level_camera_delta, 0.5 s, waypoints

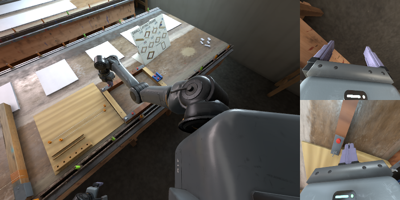R -299 688 531, 0 100 0, 96 0 -29, 3. L -316 871 -157, 0 100 0, -12 0 -99, 94. Base. Head -83 60. Camera 1564, 0 87 50, 100 0 0

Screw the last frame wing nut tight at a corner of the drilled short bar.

R634499652500565500497 L500500500 B500500500
